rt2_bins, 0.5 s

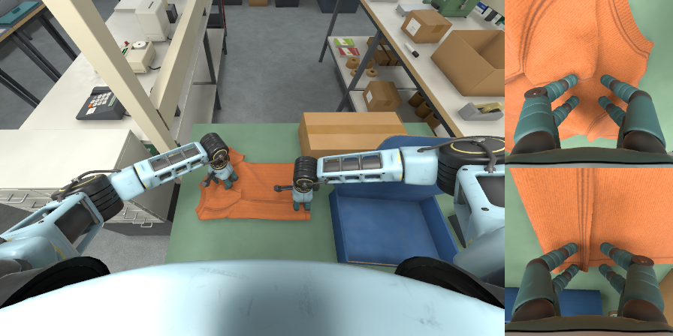R 364 -178 29, 0 -14 -99, 100 0 0, 30, tips 19 -23 131, 19 23 131, -19 23 131, -19 -24 131. L 442 112 30, 0 0 -100, 53 85 0, 31, tips 19 24 131, 19 -23 131, -19 -23 131, -19 23 131. Base. Head 0 60. Camera 120 0 694, 50 0 -87, 0 -100 0

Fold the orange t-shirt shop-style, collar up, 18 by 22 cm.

0 130 128 128 128 128 128 186 128 128 128 128 128 128 128 128 128 128 128 128 128 128 129 128 128 128 185 128 128 128 128 128 128 128 128 128 128 128 128 128 128 128 128 128
